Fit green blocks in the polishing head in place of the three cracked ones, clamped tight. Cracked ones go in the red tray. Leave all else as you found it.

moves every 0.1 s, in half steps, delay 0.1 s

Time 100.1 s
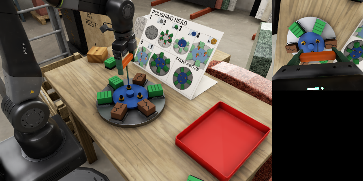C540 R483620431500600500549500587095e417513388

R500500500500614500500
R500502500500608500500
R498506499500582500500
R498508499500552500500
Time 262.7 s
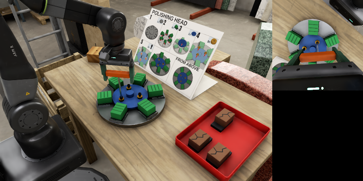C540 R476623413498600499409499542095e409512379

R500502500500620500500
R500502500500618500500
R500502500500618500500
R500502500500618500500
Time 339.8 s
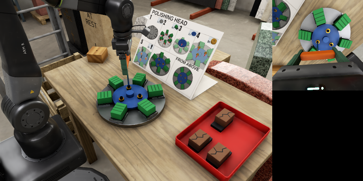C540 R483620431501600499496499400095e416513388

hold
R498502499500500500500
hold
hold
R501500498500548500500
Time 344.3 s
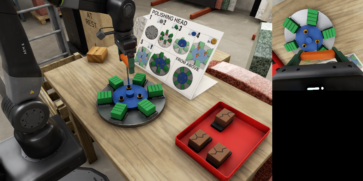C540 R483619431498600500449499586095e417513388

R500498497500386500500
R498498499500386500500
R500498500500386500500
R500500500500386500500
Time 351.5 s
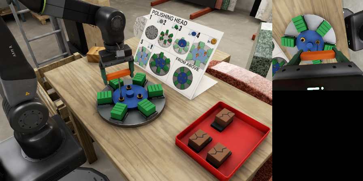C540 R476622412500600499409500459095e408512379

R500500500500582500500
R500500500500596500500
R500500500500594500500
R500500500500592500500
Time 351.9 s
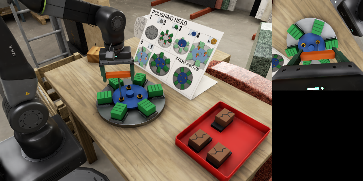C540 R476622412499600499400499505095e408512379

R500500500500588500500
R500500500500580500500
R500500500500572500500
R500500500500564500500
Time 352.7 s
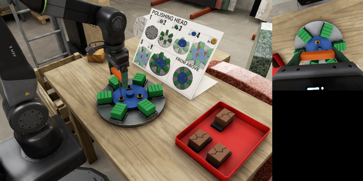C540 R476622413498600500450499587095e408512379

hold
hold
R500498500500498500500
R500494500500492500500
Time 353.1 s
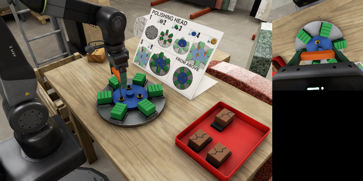C540 R476622413498600500455499589095e408512379

R500484500500492500500
R503476500500490500500
R510472500501460498500
R523472503501426498500
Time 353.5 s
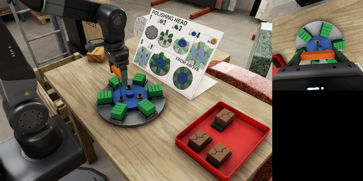C540 R476620413498600500450499586095e407511378

R541482507500410500500
R555494508500410500500
R562500509500410500500
R559502509498408499500
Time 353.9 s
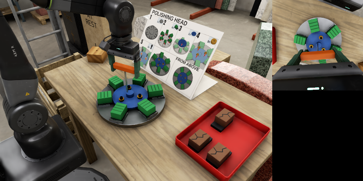C540 R486616414499600499406499534095e414512382

R546512506498408499500
R530524504501416498500
R514522501501448498500
R503514500500482500500
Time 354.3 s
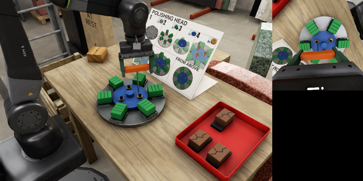C540 R495619415500600499403499476095e421514386

R498512499500496500500
R498514499
hold
hold
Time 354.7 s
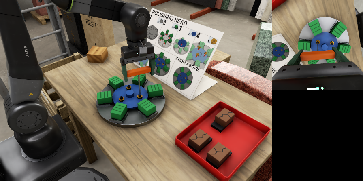C540 R495622415500600499405499468095e423514387

hold
R497500500500542500500
R497500500498582499500
R497500500500596500500
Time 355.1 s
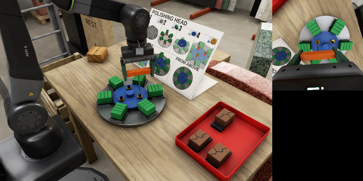C540 R495622415500600498401500488095e423514387

R498500499500594500500
R500500500500590500500
R500500500500586500500
R500500500500580500500
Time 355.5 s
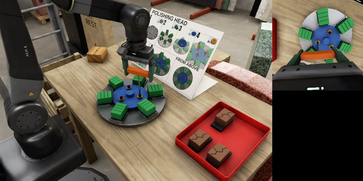C540 R495622415499600499415500553095e423514387

R500500500500574500500
R500500500500564500500
R500500500501554498500
R500500500501540498500
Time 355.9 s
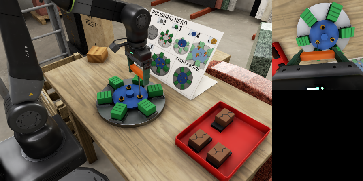C540 R495622415498600499450500587095e423515387

R500500500500530500500
R500500500500518500500
hold
hold
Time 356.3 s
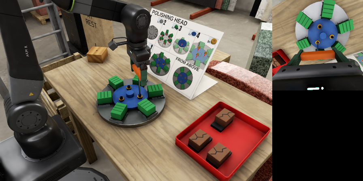C540 R495622416498600500464500593095e423515387

R500498500500498500500
R500492500500492500500
R500484500501492498500
R497476500501488498500
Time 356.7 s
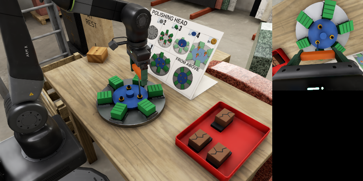C540 R495622416498600499460500592095e423515387

R491472508500452500500
R485472519500410500500
R474482533500392500500
R464492543500390500500
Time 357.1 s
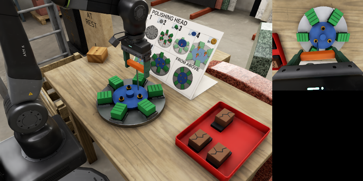C540 R492616420499600499417500556095e419513386

R460498547500392500500
R462502544500392500500
R470514535502390501500
R480524525502396501500
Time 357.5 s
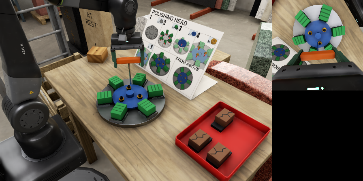C540 R484617429500600498403499477095e416513387

R490522513500436500500
R496514502500478500500
R498512499
R498514499
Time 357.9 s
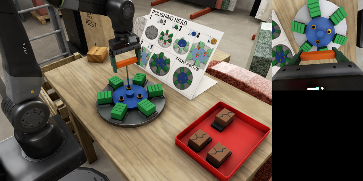C540 R483621431500600498413499450095e417514389

hold
R498502499
hold
hold
R498500499500540500500
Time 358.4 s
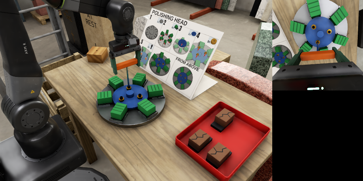C540 R483622431500600498413499451095e418514389

R498500499500582500500
R498500499500596500500
R498500499500594500500
R498500499500588500500
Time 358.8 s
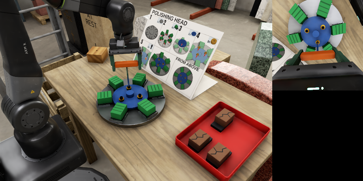C540 R483622431500600499401500514095e418514389

R500500500500584500500
R500500500500578500500
R500500500500572500500
R500500500500562500500
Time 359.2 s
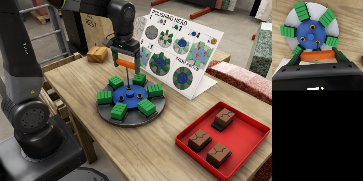C540 R483622431499600499420500561095e418514390

R500500500500552500500
R498500499500540500500
R498500499501528498500
R498500499501516498500
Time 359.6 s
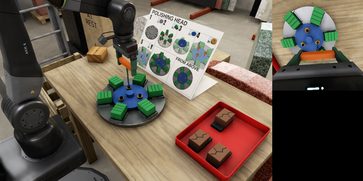C540 R483622431498600499444500583095e418514390

R500500500500508500500
hold
hold
R500500500500526500500
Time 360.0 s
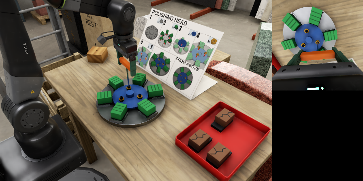C540 R483622431498600499448500585095e418514389

R500500500500548500500
R500500500500554500500
R500500500501550498500
R500500500501538498500
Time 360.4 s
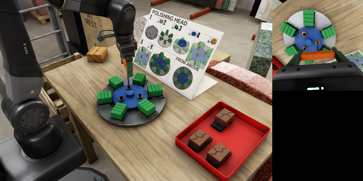C540 R483622431498600500478500598095e418514389

R500500500500528500500
R500500500500518500500
hold
hold
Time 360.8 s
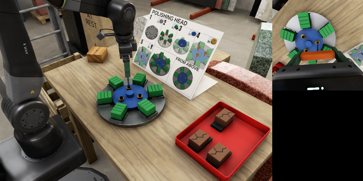C540 R483622431498600500488500599095e418514389

R500498500501498498500
R500492500500492500500
R500484500502492501500
R498476499503494500500
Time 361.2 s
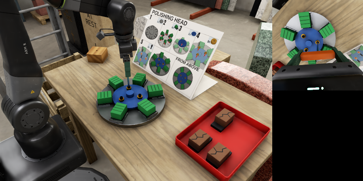C540 R483621431498600500484500599095e418514389

R495464506501490498500
R487458520498480499500
R472468544500458500500
R458484569500436500500
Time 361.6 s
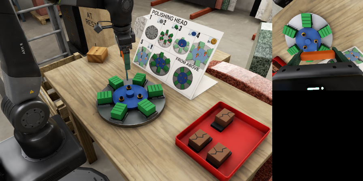C540 R480614436499600500467500594095e414513387

R451494584500422500500
R449498590500416500500
R448498591502416501500
R445500592502416501500
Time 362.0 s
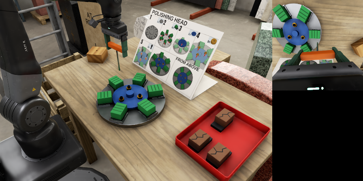C540 R469613455499600499419500558095e414514394

R445500592502414501500
R446500590500414500500
R448500591500416500500
R448500591502416501500
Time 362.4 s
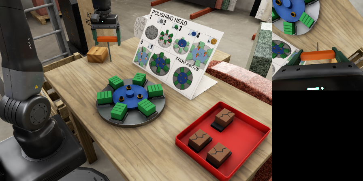C540 R457613475500600498400500497095e413517405

R449500590502414501500
R447498589502414501500
R446498590500416500500
R449500590500416500500
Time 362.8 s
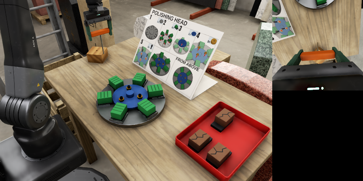C540 R447613493501600498417499444095e412520414

R450500588502416501500
R452498582502420501500
R461498561502440501500
R474498538502462501500
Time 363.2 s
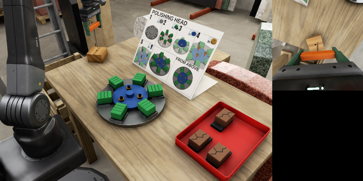C540 R436614513501600498468499405095e408528430

R490496515502480501500
R498498503
hold
hold
hold
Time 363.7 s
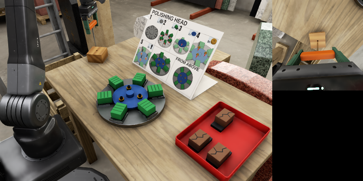C540 R435614516501600499476499403095e408529431

hold
R501496496
hold
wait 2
R499512494
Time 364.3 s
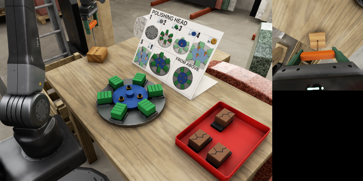C540 R435613516501600499476499403095e408529431

R499528494501500498500
R500538497
R498540499
R500550497
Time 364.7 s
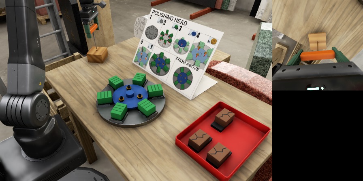C540 R435621516501600499476500403095e408530433

R500556497
R501548496
R500532497
R500516497
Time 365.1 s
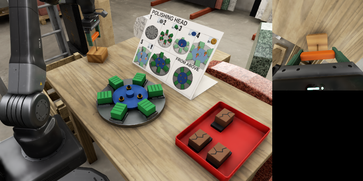C540 R435632515501600499476500403095e408532436

hold
hold
R500498497500500500515
hold
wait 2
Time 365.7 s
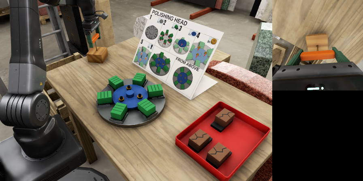C540 R435633515501600499476500403096e408532437

R500496497
R500484497
R500468497
R500446497
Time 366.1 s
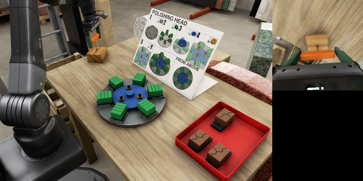C540 R435631515501600499476500403110e408532436

R500426497502500501500
R500414497
R500416497
R498438499
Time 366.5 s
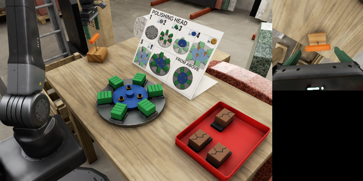C540 R435617515501600500476500403110e408529431

R498462499
R500482497500500503500
hold
R500498497500500500500
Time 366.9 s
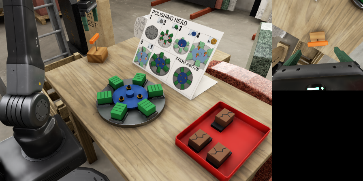C540 R434608516500600500476500403110e408527429

R500498497
hold
hold
hold
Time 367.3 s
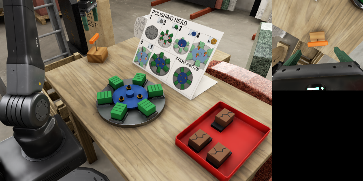C540 R435607515500600500476500403110e408527429

hold
hold
hold
hold
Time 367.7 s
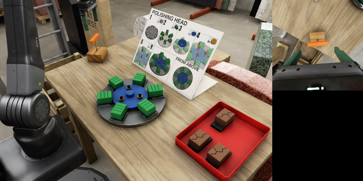C540 R435607515500600500476500403110e408527429

hold
hold
hold
hold
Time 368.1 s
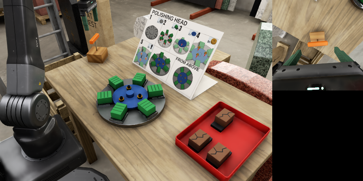C540 R435607515500600500476500403110e408527429

done
